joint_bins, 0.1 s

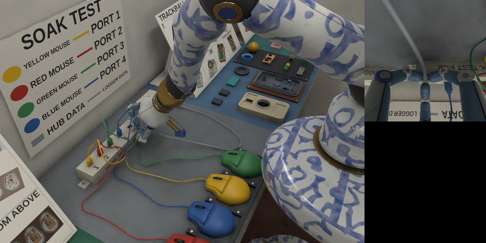R joints -38 54 -35 117 -35 -24 2, 590 50 39, 56 -2 -83, 43 86 27, 14, tips 0 -15 132, 13 8 132, -13 8 131. Torso joints 586. Base. Camera 131 616 675, 37 -66 -65, -87 -49 0

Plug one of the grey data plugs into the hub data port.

128 124 130 132 126 132 129 0 128 128 128 128 128 128 128 128 127 128 128 128 128
